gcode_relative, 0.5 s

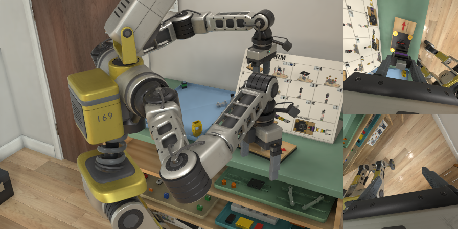R 220 -409 249, 0 0 -100, 0 -100 0, 110. L 511 -25 267, 0 0 -100, -93 -37 0, 50. Base. Camera -348 -1146 876, 37 81 -46, 89 -44 -6

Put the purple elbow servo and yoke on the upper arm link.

T2 G91 G1 X0.5 Y0.1 Z-18.0 A-0.5 B0.2 C-0.2 S37.5
